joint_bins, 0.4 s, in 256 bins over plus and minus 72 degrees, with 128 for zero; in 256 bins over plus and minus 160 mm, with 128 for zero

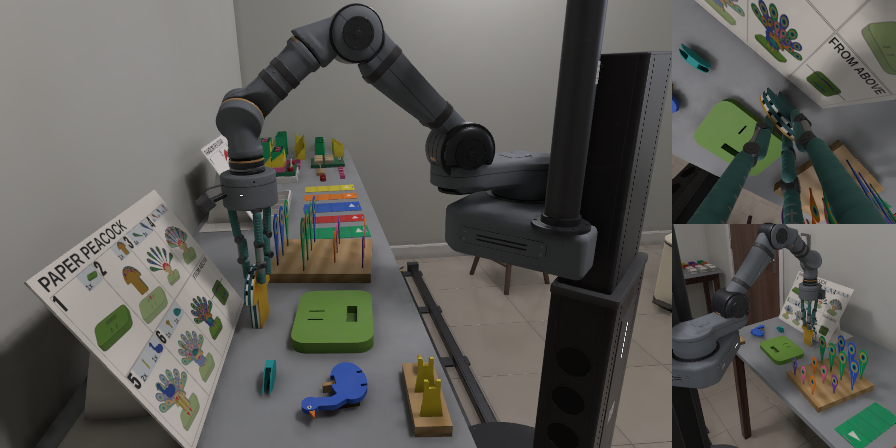R joints -57 6 37 93 -16 58 91, 398 442 110, 0 -1 -100, 82 57 0, 30. Torso joints 723. Base. Camera -268 940 476, 64 -70 -32, -75 -66 -4

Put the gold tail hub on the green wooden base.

130 125 121 127 125 137 116 49 128 128 128 128
